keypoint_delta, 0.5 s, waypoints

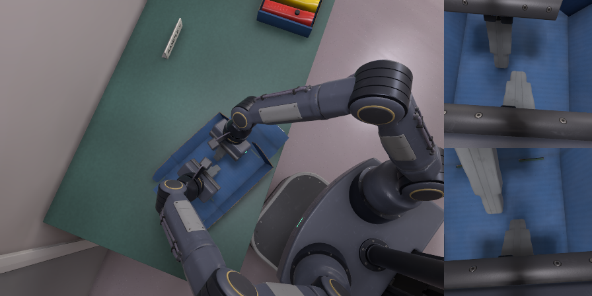R -20 955 159, -35 87 -34, -69 0 72, 0. L -28 937 115, 44 80 40, 68 0 -74, 0. Base. Camera 972, -1 98 19, 100 1 0

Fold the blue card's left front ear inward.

R499505500500501501501501501 L493462418512490503513490504 B500500500
